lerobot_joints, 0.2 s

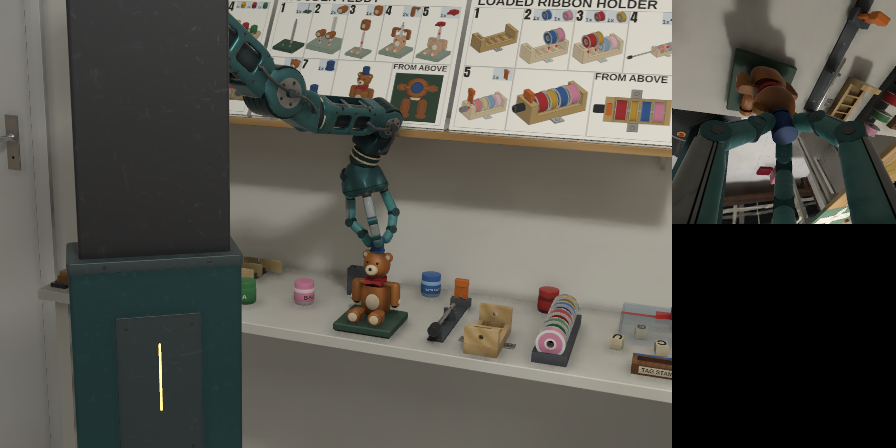R joints 67 43 40 22 -91 70, 286 -474 175, -22 -20 -96, -71 -64 29, 22, tips 0 -19 153, 16 9 152, -17 10 152. Torso joints 832. Base. Camera -1352 99 641, 93 -28 -24, -28 -96 2
{"j1.pos": 66.6, "j2.pos": 43.3, "j3.pos": 40.2, "j4.pos": 21.8, "j5.pos": -91.3, "j6.pos": 70.0, "grip.pos": 15, "thumb_x.pos": 0.0, "thumb_y.pos": -19.1, "thumb_z.pos": 152.6, "index_x.pos": 16.4, "index_y.pos": 9.5, "index_z.pos": 151.9, "middle_x.pos": -17.3, "middle_y.pos": 10.0, "middle_z.pos": 152.3, "t1.pos": 831.7, "forward.pos": 0.0, "left.pos": 0.0, "turn_left.pos": 0.0}

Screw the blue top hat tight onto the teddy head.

{"j1.pos": 66.6, "j2.pos": 42.9, "j3.pos": 41.2, "j4.pos": 21.6, "j5.pos": -91.8, "j6.pos": 70.1, "grip.pos": 6, "thumb_x.pos": 0.0, "thumb_y.pos": -18.1, "thumb_z.pos": 152.6, "index_x.pos": 16.4, "index_y.pos": 9.5, "index_z.pos": 152.9, "middle_x.pos": -16.3, "middle_y.pos": 10.0, "middle_z.pos": 152.3, "t1.pos": 831.8, "forward.pos": -0.1, "left.pos": 0.0, "turn_left.pos": 0.0}
